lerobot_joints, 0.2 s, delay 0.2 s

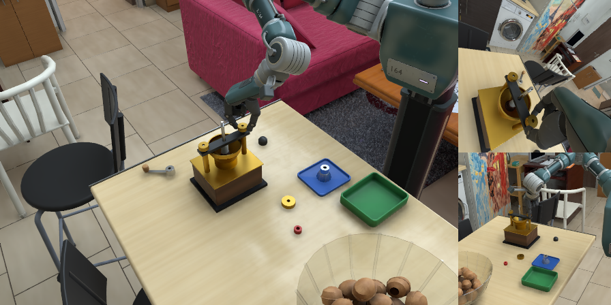R joints 123 38 -120 113 81 -96 128, 512 -175 172, -1 -1 -100, 50 -87 0, 9, tips 16 30 124, 16 64 125, 7 44 70, -10 40 62, -21 40 56. Torso joints 679. Camera 1013 424 796, -45 -59 -67, -76 65 -7
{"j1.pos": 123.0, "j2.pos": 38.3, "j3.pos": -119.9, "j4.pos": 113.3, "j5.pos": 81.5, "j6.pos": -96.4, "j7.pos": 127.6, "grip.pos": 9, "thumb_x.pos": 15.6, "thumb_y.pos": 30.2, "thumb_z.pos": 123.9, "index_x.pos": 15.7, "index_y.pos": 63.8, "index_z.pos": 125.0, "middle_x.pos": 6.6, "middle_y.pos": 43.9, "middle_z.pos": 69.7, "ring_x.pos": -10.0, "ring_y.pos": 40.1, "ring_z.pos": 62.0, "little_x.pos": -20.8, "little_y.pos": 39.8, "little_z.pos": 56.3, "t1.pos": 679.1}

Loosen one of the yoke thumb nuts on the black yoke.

{"j1.pos": 124.4, "j2.pos": 55.9, "j3.pos": -119.4, "j4.pos": 123.0, "j5.pos": 69.1, "j6.pos": -70.7, "j7.pos": 79.3, "grip.pos": 0, "thumb_x.pos": 16.6, "thumb_y.pos": 46.2, "thumb_z.pos": 118.9, "index_x.pos": 17.7, "index_y.pos": 48.8, "index_z.pos": 120.0, "middle_x.pos": 6.7, "middle_y.pos": 44.0, "middle_z.pos": 65.7, "ring_x.pos": -9.9, "ring_y.pos": 41.1, "ring_z.pos": 58.1, "little_x.pos": -21.0, "little_y.pos": 40.1, "little_z.pos": 53.4, "t1.pos": 679.6}
